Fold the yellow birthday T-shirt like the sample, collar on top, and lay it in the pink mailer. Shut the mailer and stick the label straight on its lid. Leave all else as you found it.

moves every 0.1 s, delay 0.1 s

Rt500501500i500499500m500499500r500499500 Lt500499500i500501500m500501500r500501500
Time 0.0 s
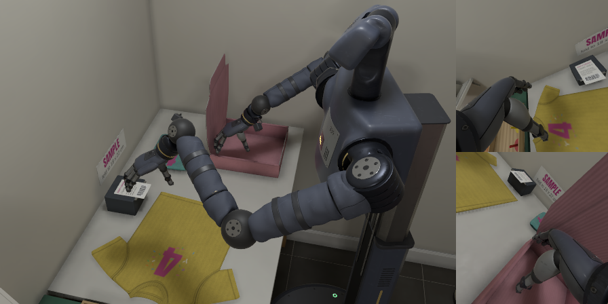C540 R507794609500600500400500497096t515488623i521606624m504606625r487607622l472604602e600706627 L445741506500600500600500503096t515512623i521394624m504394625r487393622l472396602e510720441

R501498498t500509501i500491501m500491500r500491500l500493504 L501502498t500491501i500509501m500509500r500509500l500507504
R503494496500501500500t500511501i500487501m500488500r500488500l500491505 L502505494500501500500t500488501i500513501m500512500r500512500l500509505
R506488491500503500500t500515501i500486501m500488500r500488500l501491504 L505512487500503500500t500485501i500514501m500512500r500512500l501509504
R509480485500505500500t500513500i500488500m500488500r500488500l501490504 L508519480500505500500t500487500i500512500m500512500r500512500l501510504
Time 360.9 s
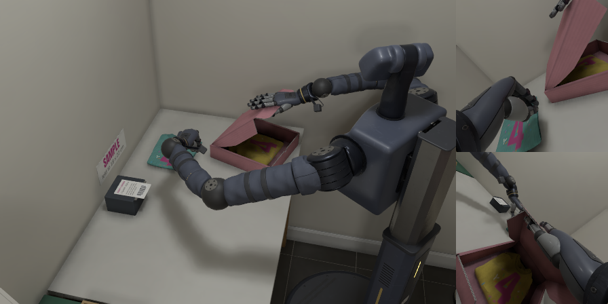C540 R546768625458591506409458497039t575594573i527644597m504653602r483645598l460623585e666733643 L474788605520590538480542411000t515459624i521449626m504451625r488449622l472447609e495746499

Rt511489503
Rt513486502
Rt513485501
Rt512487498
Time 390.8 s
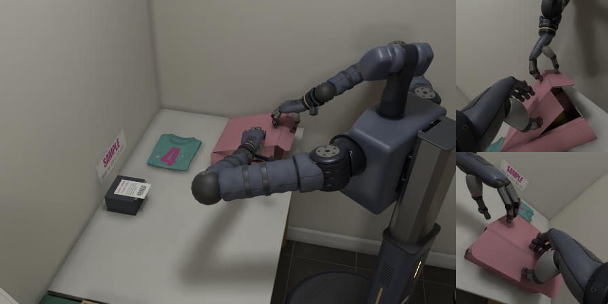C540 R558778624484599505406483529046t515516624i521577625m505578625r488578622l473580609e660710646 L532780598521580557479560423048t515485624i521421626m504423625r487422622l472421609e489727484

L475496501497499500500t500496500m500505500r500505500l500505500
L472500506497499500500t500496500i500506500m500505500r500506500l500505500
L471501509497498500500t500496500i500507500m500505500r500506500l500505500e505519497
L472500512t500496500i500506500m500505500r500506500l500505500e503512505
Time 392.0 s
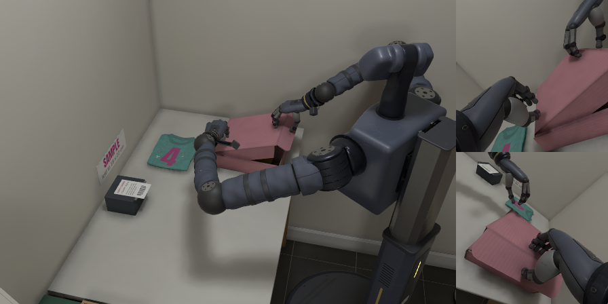C540 R558778624484599505406483529046t515516624i521577625m504577625r488578622l473580609e660710646 L497781613519585549483552416011t515469625i521445625m504441625r487444622l473440609e493742492

L477509517497498501500t500495500m500505500r500505500l500505500
L478511517t500494500m500505500l500505500
L481513518498499500500t500494500m500505500l500504500
Rm499500500 L485516518497498500500t500494500
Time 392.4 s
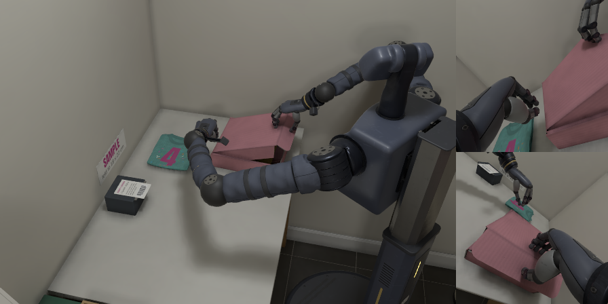C540 R558778624484599505406483529046t515516624i521577625m505577625r488578622l473580609e659710646 L488786620518587546484548414000t515462625i521449626m504448626r487449622l472446609e495744503

L489517519497498501500t500494500
L494521518t500495498i499503498m500502499
L498523517499499500500t500492497i499505498m500502499
L500525512m500502499
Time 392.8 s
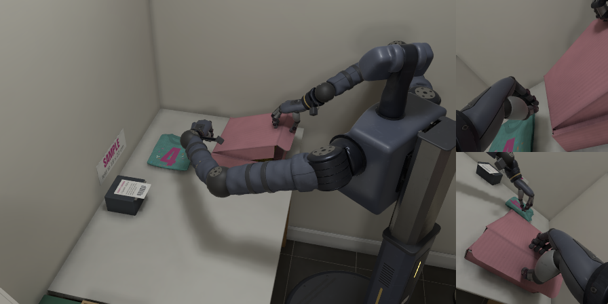C540 R558778624484599505406483529046t515516624i521577625m504578625r488578622l473580609e659710646 L485795628517589543486546412000t515459624i521449626m504450625r487449622l473447609e499748515

L500523508t501496499i500503499m500501500
L503518504
L506513501
L506508500
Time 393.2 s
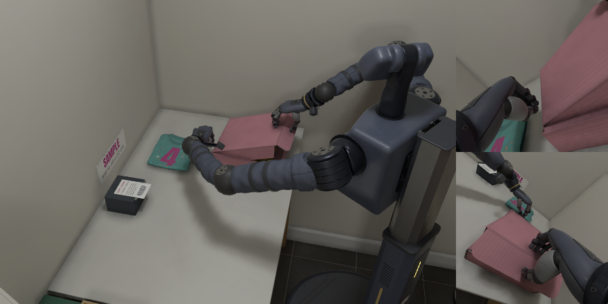C540 R558778624484599505406483529046t515516624i521577625m504578625r488578622l473580609e659710646 L486803630517589543486545412000t515459624i521449626m504450625r487449622l473447609e503752519

Rm501500500 L505504499
hold
L500500500
hold
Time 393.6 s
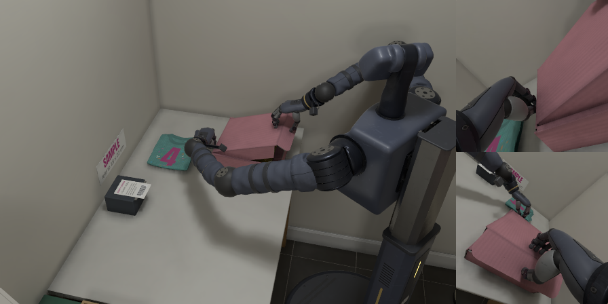C540 R558778624484599505406483529046t515516624i521577625m504578625r488578622l473580609e660710646 L487804630517589543486545412000t515459624i521449626m504450625r487449622l473447609e504752519

hold
Rm499500500
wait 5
Rm501500500
hold
Rm501499500
R500500500500500501500
hold
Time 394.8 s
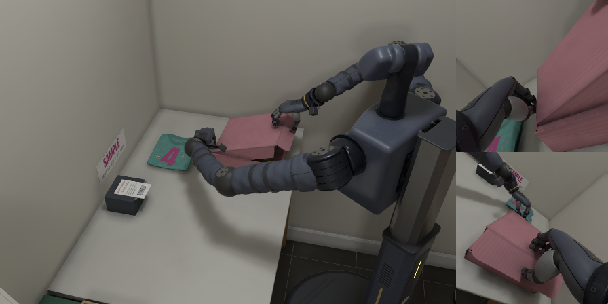C540 R558778624484599505406483529046t515516624i521577625m505577625r488578622l473580609e660711646 L487804630517589543486546412000t515459624i521449626m504450625r487449622l473447609e504752519

R500501500501500502500m499500500 Lt500497498
R500502500501500503500
R500503500501500504500 Lt500497499
R500503500501500505500 Lt501496499
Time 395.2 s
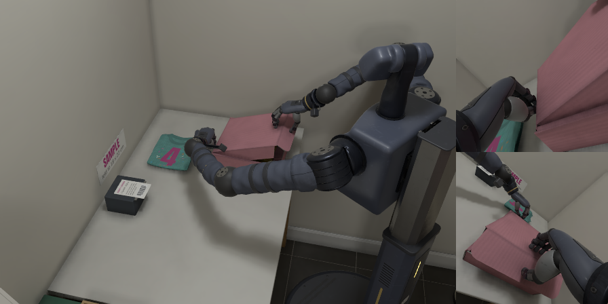C540 R558778624480598506407479529046t515516624i521577625m504577625r488578622l473580609e661713646 L487804630517589543486546412000t515459624i521449626m504451625r487449622l473447609e504752519

R500504500501500505500
R499504500501500504500
R499504500502500504500
R498503500502500505500e502508499
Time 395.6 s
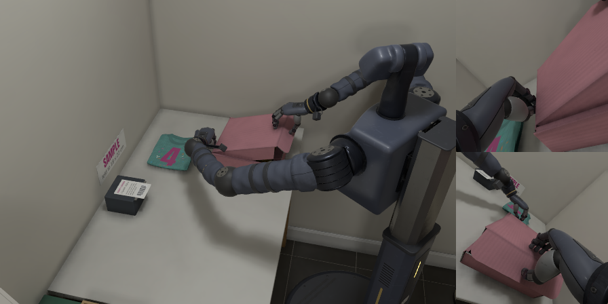C540 R557780624473596508408472528047t515515624i521577625m504577625r488578622l473580609e663717646 L487804630517589543486545412000t515459624i521449626m504451625r487449622l473447609e504752519

R499503500501500505500t500502500
R499503500501500505500
R498503501501500505500
R498503501502500504500
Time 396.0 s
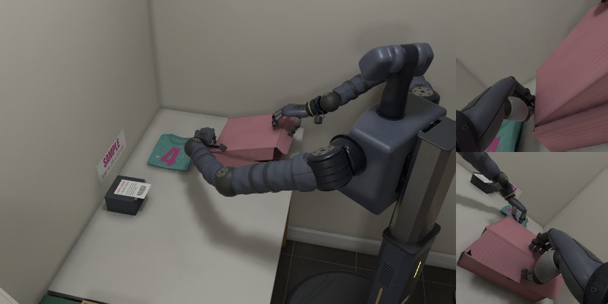C540 R556781625466594510411465528047t515515624i521577625m504577625r488578622l473580609e665721645 L487804630517589543486545412000t515459624i521449626m504451625r487449622l473447609e504752519

R498504501502500504500t501503500
R497505501501500505500t501504501
R497505501501500505500
R497506501502500505500t501505500 Lt501491498i499505498m500501499
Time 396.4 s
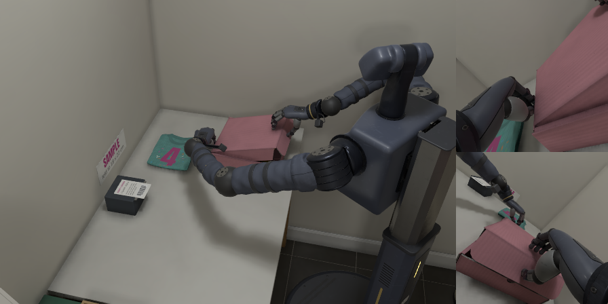C540 R556782625461591512413459527048t515514625i521577625m504577625r488578622l473580609e667725645 L487804630517589543486545412000t515459624i521449626m504451625r487449622l473447609e504752519

R495506501501500505500t501506500 Lt502486495i499509497m500503498
R494507502501500504500t501506499 Lt502483494i499510496m500504498
R495506501501500503500t501507499
R496504501 Lt502487494i499509496m501503498
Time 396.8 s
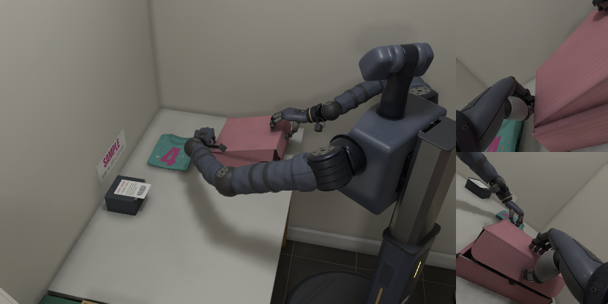C540 R554785626456589514415454526048t514514625i521577625m504577625r488578622l473580609e667730644 L487804630516589543486546412000t514457624i521449626m504451625r487449622l473447609e504752519

Rt502507499 Lt502489496i499508497m501502499
Rt502507499 Lt502488495i500509497
Lt503485494i500510496m500503498
Rt502508500 L502501500
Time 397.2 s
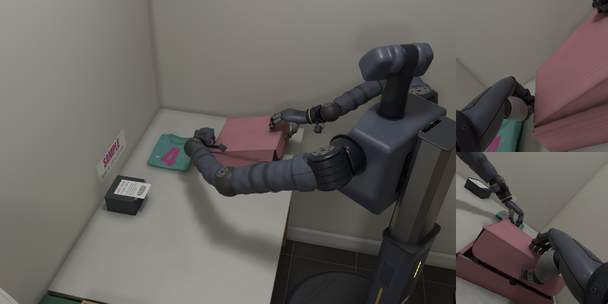C540 R554785626456589514415454526047t514515624i521577625m504577625r488578622l473580609e667730644 L487804630516589543487546412000t514457623i521449626m504451625r487449622l473447609e504752519

hold
hold
hold
R497500500t503508499
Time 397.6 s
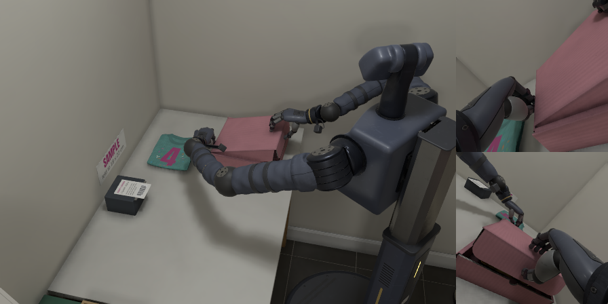C540 R554785626456589514415454526047t514515625i521577625m504577625r488578622l473580609e667730644 L487804630516589543487546412000t514456623i522449626m504451624r487449622l473447609e504752519

hold
R496500501500500501500
R495501501t503508499 Lt501494497i499505498m500501499
R495502500500500502500 Lt501500499i500502499m500500501
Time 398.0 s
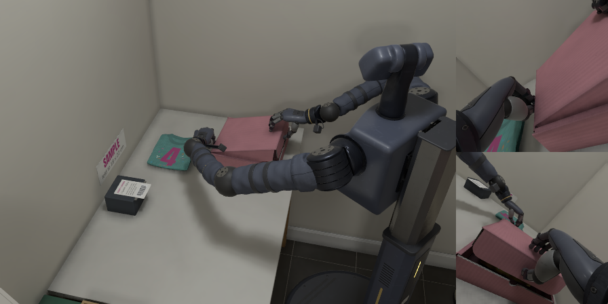C540 R553786626455588514416453526047t515516624i521577625m504577625r488578622l473580609e666731644 L487804630516589543487546412000t514456623i521449626m504450624r487449622l473447609e504752519

R496502500501500502500t503509500
R497502500 Li500501499
Lt500498499m500500499
Li500501500
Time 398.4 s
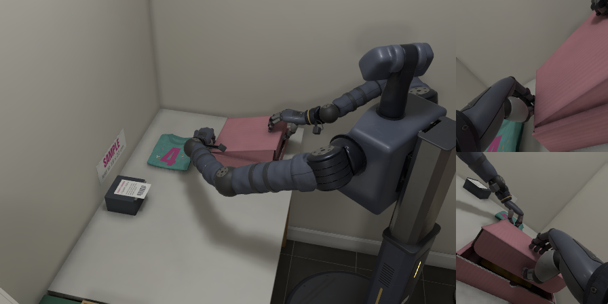C540 R552786626454588514416452526046t515516625i521577625m504577625r488578622l473580609e666732643 L487804630516589543487546412000t514459623i521449625m504451625r487449622l473447609e504752519

Lt501495498i500503499m500501499
Rt503508499 Lt502488496i499507498m500503499
Lt502484494i499509496m500504498
Lt502485495
R497500500 Lt503486495i499510496
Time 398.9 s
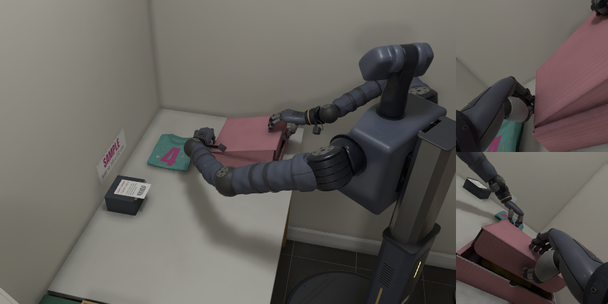C540 R552786626454588514416452526046t515517624i521577625m504577625r488578622l473580609e666732643 L487804630516589543487546412000t514456622i521449625m504451624r487449622l473447609e504752519

hold
R498500500500500501500 Lm501503499
R498501500 Lt502495498i499505498m501501500
R498502500500500502500 Lt501500500i500502499m501500500
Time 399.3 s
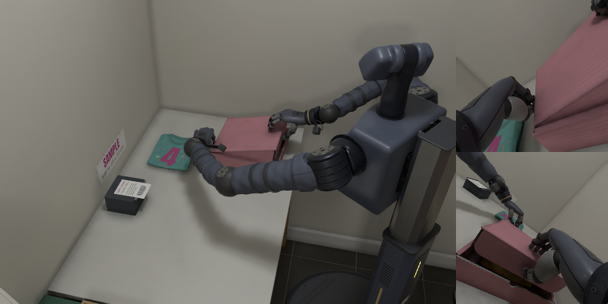C540 R552786626454588514416452526045t515517624i521577625m504577625r488578622l473580609e666732643 L487804630516589543487546412000t514455623i522449626m504450625r487449622l473447609e504752519

R498503500 Lt501500500
R499504500501500502500
R499503499501500502500 Lt500499499i500502500
R499504499500500502500t503507499
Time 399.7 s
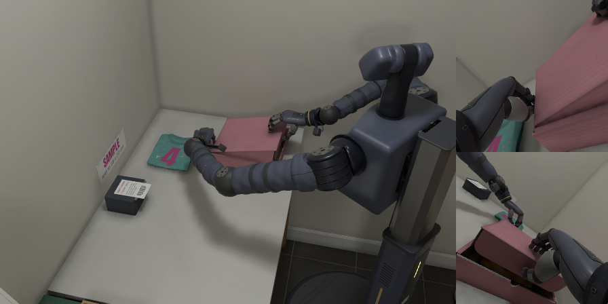C540 R553788626452587515417450525045t515517624i521577625m504577625r488578622l473580609e667734643 L486804630516589543487546412000t514458623i522449625m504450625r487449622l473447609e504752519

R500504499500500502500t503506500
R500504500501500503500e501504499
R499504499e500504499 Li500501499
R499505499500500502500t502505500
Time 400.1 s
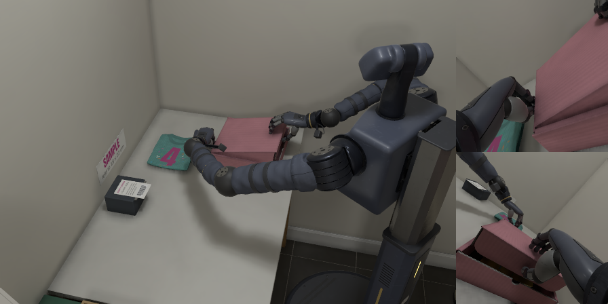C540 R553789626450585516419447525045t516518624i521577625m504577625r488578622l473580609e668736642 L487804630516589543487546412000t514459623i522450626m504450625r487449622l473447609e503752519

R500504499500500502500
R500504500501500502500t502505499
R500504500501500502500
R499504499501500502500t501504499
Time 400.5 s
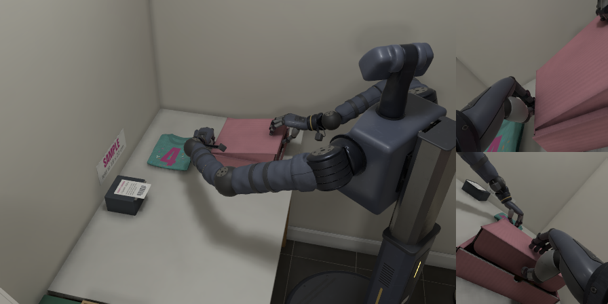C540 R554791626448584516420445525045t516518624i521577625m504577625r488578622l473580609e669738641 L487804630516589543487546412000t514460623i521451625m504450625r487449622l473447609e503752519

R499503500500500502500
R499502500500500502500t501503500
R499501500 Li501498500
R499501500 Lt501498499
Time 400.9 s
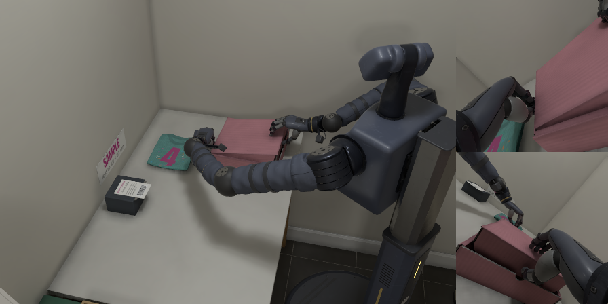C540 R554792626446583517421444524045t515517624i521577625m504577625r488578622l473580609e670740640 L487804630516589543487546412000t514460623i521452625m504450625r487449622l473447609e503752519

hold
hold
R500500500500500500500t501504500
R501499499499500499500
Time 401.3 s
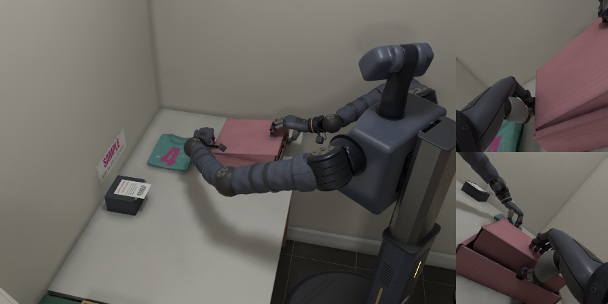C540 R554792626446583517421444524046t515516624i521577625m504577625r488578622l473580609e670740640 L487804630516589543487546412000t514460623i522452625m504450625r487449622l473447609e503752519

R503498499499500497500
R504498498499500495500 Lt500497499
R504497498498500494500t501504500
R504496498498500493500
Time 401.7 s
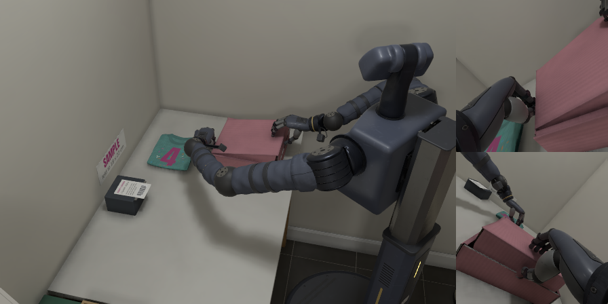C540 R556791625452586515418449525043t516519624i521577625m504577625r488578622l473580609e670736642 L487804630517589543486546412000t513460623i522452625m504450625r487449622l473447609e504752519

R503497499498500492500t500501500
R502497499497500492500t499497500
R502497499497500492500
R502497499498500492500t499497500
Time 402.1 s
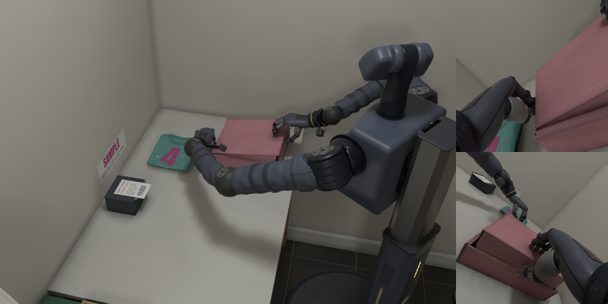C540 R557790624462592512412461527044t515518624i521577625m504577625r488578622l473580609e667730644 L487804630517589543486545412000t513460623i522452625m504450625r487449622l473447609e504752519

R502498499498500492500
R502499500498500493500
R501499500498500493500
R501500500497500492500e487483503
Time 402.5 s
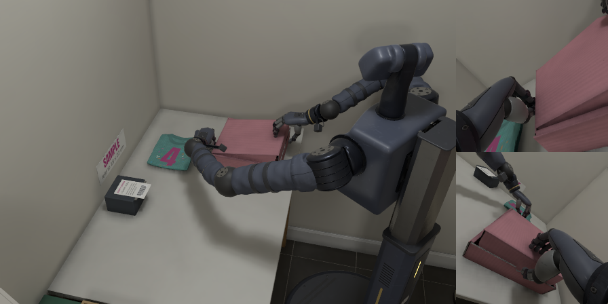C540 R558790624473596509408471528046t515517624i521577625m504578625r488578622l473580609e664724645 L487804630517589543486546412000t513460623i522452625m504450625r487449622l473447609e504752519

R500500500497500492500
R500500500498501492500
R501500500498500492500m501498500
R501500500497500493500
